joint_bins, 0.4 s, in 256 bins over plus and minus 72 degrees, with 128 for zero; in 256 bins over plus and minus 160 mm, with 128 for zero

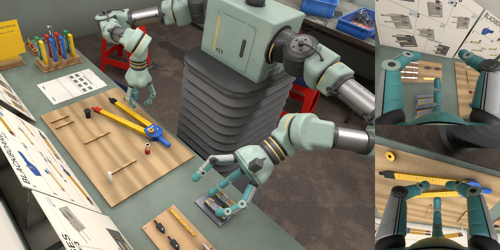R joints 65 45 -72 135 -148 128 146, 353 -182 894, 1 0 -100, 27 96 1, 37, tips 0 -27 147, 23 14 146, -23 13 147. L joints 58 82 -57 129 -139 54 -4, 517 340 1039, 78 -25 -57, 32 -63 71, 81, tips 0 55 147, 40 -23 147, -40 -23 147. Torso joints 362. Base. Camera 855 556 1586, -54 -51 -67, -74 66 10

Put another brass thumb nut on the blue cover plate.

121 157 134 131 137 113 107 67 128 128 128 128 128 128 128 128 128 128 128 128 128 128 128 128 84 128 117 128 118 134 128 138 134 128 128 128 128 128
